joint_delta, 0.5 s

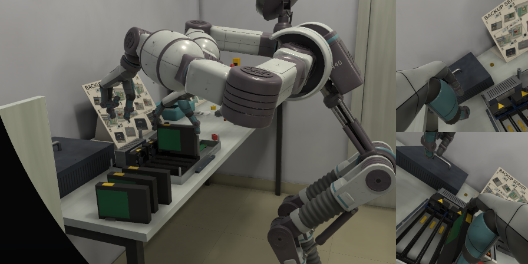R joints 133 -6 -96 116 64 -100 122, 480 284 920, 1 0 -100, 100 -1 1, 119, tips 21 -23 146, 31 139 147, 6 139 149. L joints 142 94 -95 126 77 -71 35, 590 463 1013, 0 0 -100, -100 0 0, 16, tips 21 -32 153, 23 -84 155, 9 -54 93. Torso joints 339. Base. Camera -138 1529 1325, 38 -88 -29, -92 -38 -4

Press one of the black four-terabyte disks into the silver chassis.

R495501495502496498507500t498519505i498475507m500488502 L500500500500500500500501t500499500i501501499m500500500 B500500500
